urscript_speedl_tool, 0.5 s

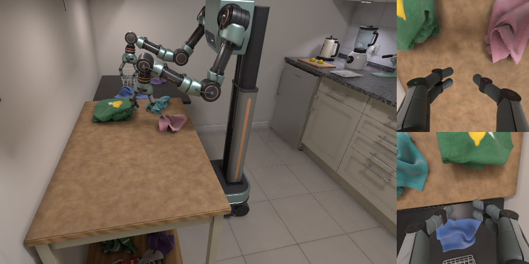R -424 459 1460, -14 98 -11, -97 -16 -21, 36, tips 0 -27 145, 12 26 147, -12 26 147. L -252 485 1052, -15 98 15, 98 17 -12, 36, tips 0 27 145, 12 -26 146, -12 -26 147. Base. Camera 632, 3 50 87, 100 -5 0

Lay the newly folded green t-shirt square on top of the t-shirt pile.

speedl(in_tool([0.000, -0.002, -0.002, 0.00, 0.00, 0.00]), a=5) # right
rq_move(182) # right
set_thumb([0.000, 0.000, 0.000]) # right
set_index([0.000, 0.000, 0.000]) # right
set_middle([0.000, 0.000, 0.000]) # right
speedl(in_tool([0.001, 0.002, -0.001, 0.00, 0.00, 0.00]), a=5) # left
rq_move(182) # left
set_thumb([0.000, 0.000, 0.000]) # left
set_index([0.000, 0.000, 0.000]) # left
set_middle([0.000, 0.000, 0.000]) # left
set_base([-0.071, -0.040, -0.008])
